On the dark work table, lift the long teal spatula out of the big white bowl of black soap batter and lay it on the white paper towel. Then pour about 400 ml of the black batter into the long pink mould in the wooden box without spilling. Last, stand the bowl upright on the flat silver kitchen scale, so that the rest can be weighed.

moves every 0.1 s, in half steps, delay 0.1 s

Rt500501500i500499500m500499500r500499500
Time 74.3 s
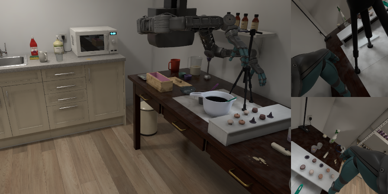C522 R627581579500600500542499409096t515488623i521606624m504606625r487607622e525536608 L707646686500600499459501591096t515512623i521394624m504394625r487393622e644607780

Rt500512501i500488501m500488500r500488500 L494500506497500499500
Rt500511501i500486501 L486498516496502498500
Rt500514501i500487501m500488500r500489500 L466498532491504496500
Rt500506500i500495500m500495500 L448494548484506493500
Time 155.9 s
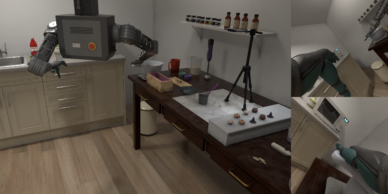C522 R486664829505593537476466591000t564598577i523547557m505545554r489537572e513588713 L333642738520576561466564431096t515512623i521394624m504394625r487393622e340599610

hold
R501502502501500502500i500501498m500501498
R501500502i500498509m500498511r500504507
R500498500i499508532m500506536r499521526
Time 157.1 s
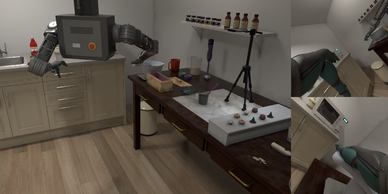C522 R486663830505593537476465591000t564596580i523581605m505584611r486578606e513588713 L333642738520576561466564431096t515512623i521394624m504394625r487393622e340599610

R501500502
R500500504t498500500
R500496507t496501500
R498490508t498500500
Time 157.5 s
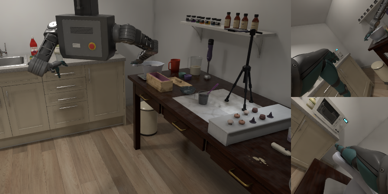C522 R486663830505593537476465591000t564596580i523581605m505584611r486578606e513588713 L333642738520576561466564431096t515512623i521394624m504394625r487393622e340599610

R496482509t502499500
R496468509t502499500
R494454506
R490440503e520454506
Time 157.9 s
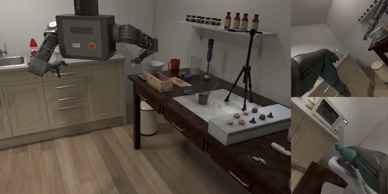C522 R485658832505593537476465591000t565595580i523581605m505584611r486578606e513585714 L333642738520576561466564431096t515512623i521394624m504394625r487393622e340599610

R487432501
R477424500
R470418497
R465416496
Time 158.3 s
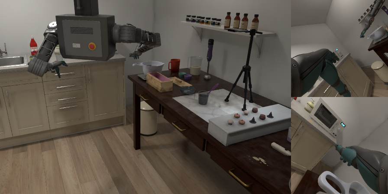C522 R482643832505593537477465591000t565595580i523581605m505584611r486578606e517575715 L333642738520576561466564431096t515512623i521394624m504394625r487393622e340599610

R465420496
R473438498
R483458499
R492480498
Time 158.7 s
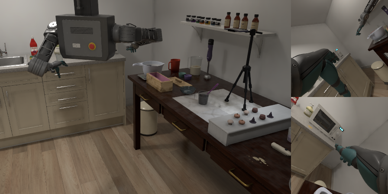C522 R475629832505593537477465591000t565595580i523581605m505584611r486578606e520567715 L333642738520576561466564431096t515512623i521394624m504394625r487393622e340599610

Re499488503
hold
hold
hold
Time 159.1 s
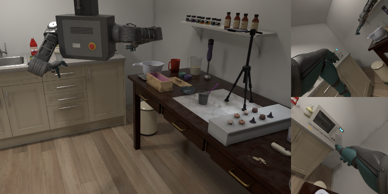C522 R475627831505593537477465591000t565595580i523581605m505584611r486578606e520565716 L333642738520576561466564431096t515512623i521394624m504394625r487393622e340599610

hold
hold
hold
hold
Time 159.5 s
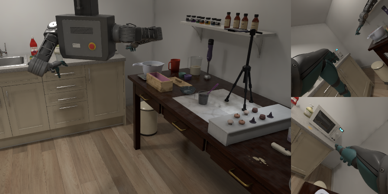C522 R475627831505593537477465591000t565595580i523581605m505584611r486578606e520565716 L333642738520576561466564431096t515512623i521394624m504394625r487393622e340599610

hold
hold
hold
hold
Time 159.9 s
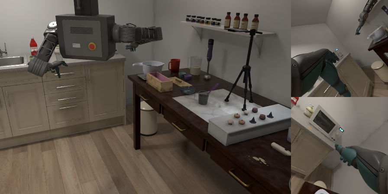C522 R475627831505593537477465591000t565595580i523581605m505584611r486578606e520565716 L333642738520576561466564431096t515512623i521394624m504394625r487393622e340599610

hold
hold
hold
hold
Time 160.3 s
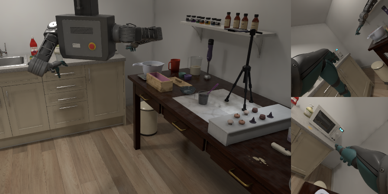C522 R475627831505593537477465591000t565595580i523581605m505584611r486578606e520565716 L333642738520576561466564431096t515512623i521394624m504394625r487393622e340599610

done
